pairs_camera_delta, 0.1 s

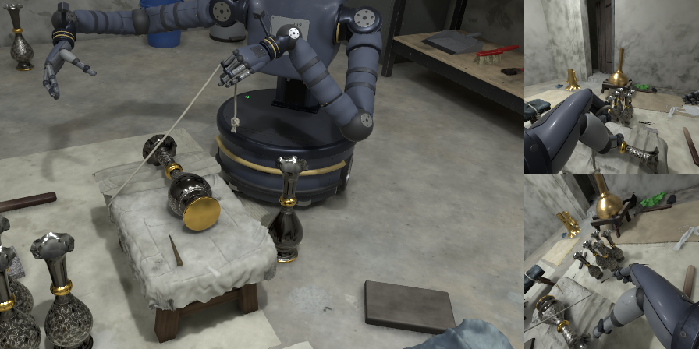R -530 -262 1429, 65 75 -11, -69 54 -48, 96, tips 15 -12 123, 21 106 124, 4 106 125, -13 107 122, -28 104 102. L -112 -266 1357, -77 56 30, 27 -13 95, 4, tips 15 -17 124, 20 -36 70, 5 -36 71, -12 -78 122, -27 -80 109. Camera 1056, 6 -85 -53

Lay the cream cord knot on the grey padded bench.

R: position x=+0 y=+0 z=+0 thumb thumb_x=+0 thumb_y=+0 thumb_z=+0 index index_x=+0 index_y=+0 index_z=+0 ring ring_x=+0 ring_y=+0 ring_z=+0 | L: position x=-20 y=-20 z=-39 rotation rx=-5.4 ry=-2.5 rz=-3.2 grip=-1 index index_x=+0 index_y=+0 index_z=+0 middle middle_x=+0 middle_y=+0 middle_z=+0 ring ring_x=+0 ring_y=+0 ring_z=+0 little little_x=+0 little_y=+0 little_z=+0
